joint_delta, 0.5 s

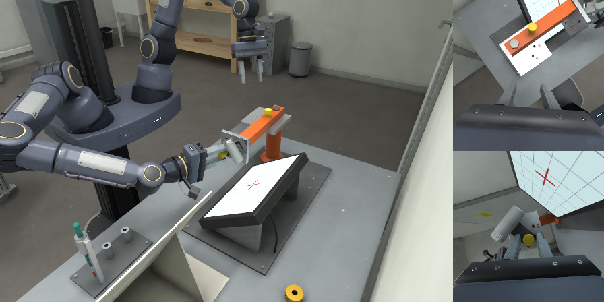R joints 44 78 53 89 27 34 -26, 562 -22 171, 26 96 -7, -19 -2 -98, 33. L joints 3 10 -3 106 -9 48 -38, 462 259 281, 27 -18 -95, -57 -82 0, 50. Torso joints 531. Base. Camera 1041 -590 690, -52 64 -57, 78 63 -1

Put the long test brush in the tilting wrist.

R524423467499484543539500 L500500500501500500500500 B500500500
